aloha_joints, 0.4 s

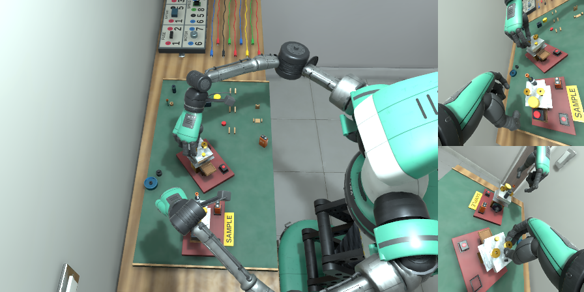R joints 101 46 -82 79 113 -71 -41, 585 -162 147, 0 -1 -100, 32 95 -1, 12, tips 15 33 124, 24 60 125, 6 59 125, -9 40 61, -21 39 56. L joints 88 29 -54 77 84 -81 -18, 605 75 183, 0 0 -100, -50 87 0, 38, tips 15 -10 114, 15 -83 115, 6 -43 74, -10 -41 66, -22 -39 60. Torso joints 218. Base. Camera 488 522 1157, 2 -57 -82, -100 -2 0
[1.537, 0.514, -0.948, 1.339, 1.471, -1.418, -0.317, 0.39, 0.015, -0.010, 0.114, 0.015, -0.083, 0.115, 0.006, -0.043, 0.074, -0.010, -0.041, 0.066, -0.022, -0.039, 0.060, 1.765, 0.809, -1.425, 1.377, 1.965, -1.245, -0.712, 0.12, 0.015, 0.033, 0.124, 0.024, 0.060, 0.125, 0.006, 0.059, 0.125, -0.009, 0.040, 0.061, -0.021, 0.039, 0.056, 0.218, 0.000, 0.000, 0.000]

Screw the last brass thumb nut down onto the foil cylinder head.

[1.541, 0.516, -0.947, 1.342, 1.472, -1.421, -0.315, 0.39, 0.015, -0.010, 0.114, 0.015, -0.082, 0.115, 0.006, -0.044, 0.074, -0.010, -0.041, 0.066, -0.021, -0.039, 0.060, 1.918, 0.924, -1.605, 1.747, 1.422, -1.075, 0.476, 0.00, 0.017, 0.053, 0.117, 0.022, 0.051, 0.122, 0.006, 0.049, 0.121, -0.010, 0.041, 0.057, -0.021, 0.040, 0.052, 0.216, 0.000, 0.000, 0.000]
